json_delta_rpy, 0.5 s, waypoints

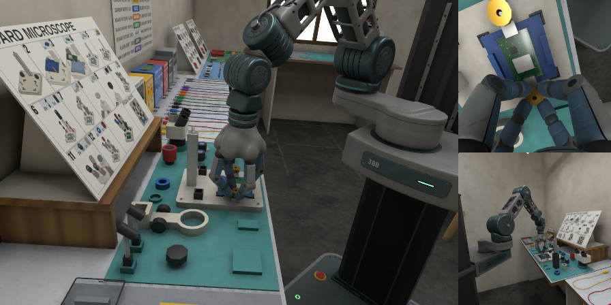R 416 -211 829, 0 0 -100, 32 95 0, 19, tips 0 -19 157, 19 0 157, 0 19 157, -19 0 157. Base. Camera 868 204 1215, -64 -63 -43, -72 69 7

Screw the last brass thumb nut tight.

{"arm": {"position": {"x": 0.0, "y": -0.3, "z": 0.9}, "rotation": {"roll": -0.1, "pitch": -0.1, "yaw": -63.8}, "grip": 0.02, "thumb": {"thumb_x": 0.0, "thumb_y": 18.0, "thumb_z": -9.7}, "index": {"index_x": -26.8, "index_y": 0.0, "index_z": -16.8}, "middle": {"middle_x": 0.0, "middle_y": -26.2, "middle_z": -16.2}, "ring": {"ring_x": 26.2, "ring_y": 0.0, "ring_z": -16.3}}}
